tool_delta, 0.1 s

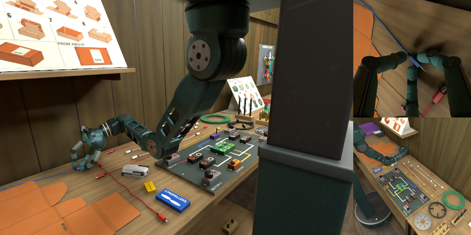R -397 376 695, -52 79 -33, 66 61 43, 21, tips 0 -19 152, 16 10 152, -16 9 152. Base. Camera 396, -1 27 96, 100 3 0

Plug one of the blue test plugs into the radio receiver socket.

R500501502500500500492t500504500i497498500m504498500 B500500500
